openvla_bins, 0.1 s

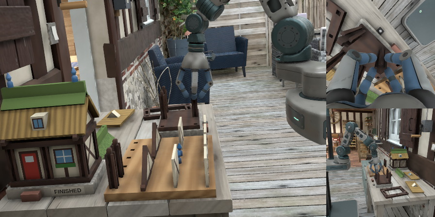R 116 -56 1445, -3 97 23, -6 23 -97, 33, tips 0 -26 157, 26 0 157, 0 26 157, -27 0 158. Base. Camera 460, -10 -96 -25

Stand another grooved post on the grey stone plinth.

127 123 127 128 128 128 55 128 128 128 128 128 128 128 128 128 128 128 128 128 128 128
